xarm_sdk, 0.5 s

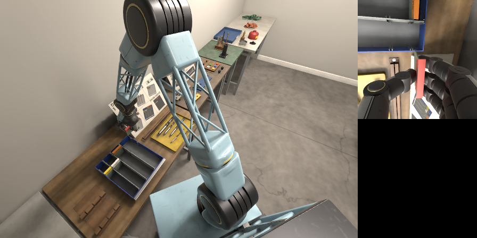R 650 262 167, 22 13 -97, 78 57 25, 0, tips 0 -11 175, 30 7 177, 0 8 177, -30 8 177. Camera 11 176 942, 59 -23 -78, -36 -93 0
arm.set_servo_cartesian([650.1, 262.0, 167.3, 165.5, 1.5, 125.8])
arm.set_gripper_position(0)
arm.move_thumb(0.0, -11.4, 175.0)
arm.move_index(30.3, 7.4, 177.5)
arm.move_middle(0.0, 7.9, 177.3)
arm.move_ring(-30.3, 8.2, 177.1)

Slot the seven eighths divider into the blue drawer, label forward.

arm.set_servo_cartesian([628.9, 313.4, 149.5, 175.5, -5.7, 126.2])
arm.move_thumb(0.0, 13.0, 161.8)
arm.move_index(30.3, -6.1, 171.7)
arm.move_middle(0.0, -4.1, 171.7)
arm.move_ring(-30.3, -4.0, 172.0)
